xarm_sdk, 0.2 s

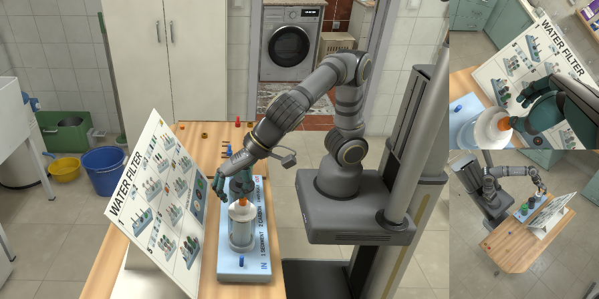R 403 308 189, -1 0 -100, 98 18 -1, 24, tips 13 21 104, 20 58 105, 6 58 106. Base. Camera 408 883 684, 2 -84 -55, -100 -2 0
arm.set_servo_cartesian([403.3, 308.0, 189.1, -179.7, -0.1, 100.1])
arm.set_gripper_position(254)
arm.move_thumb(12.7, 21.3, 104.0)
arm.move_index(19.9, 58.0, 105.4)
arm.move_middle(5.7, 57.9, 105.6)
base.move(0.0, 0.0, 0.0)

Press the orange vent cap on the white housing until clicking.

arm.set_servo_cartesian([402.7, 307.8, 180.0, -179.6, 0.0, 100.1])
arm.set_gripper_position(260)
arm.move_thumb(12.9, 21.3, 104.1)
arm.move_index(19.9, 58.1, 105.4)
arm.move_middle(5.7, 58.0, 105.5)
base.move(0.0, -0.1, 0.0)
